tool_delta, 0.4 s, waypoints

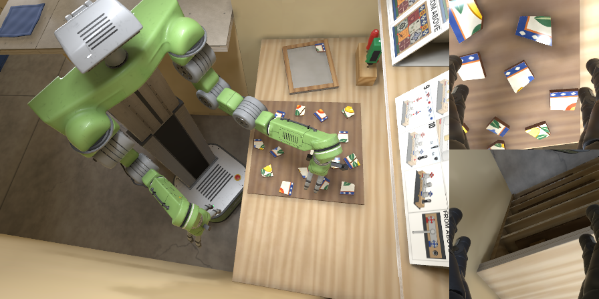R -274 1079 145, 0 100 0, 51 0 86, 126, tips 18 -74 147, 18 74 147, -18 74 147, -18 -74 147. L 166 1078 340, 0 100 0, -39 0 -92, 126, tips 18 74 147, 18 -74 147, -18 -74 147, -18 74 147. Base. Camera 2050, -17 91 39, 98 18 0

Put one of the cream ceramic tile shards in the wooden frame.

R500500500 L500500500500500500500 B513501441
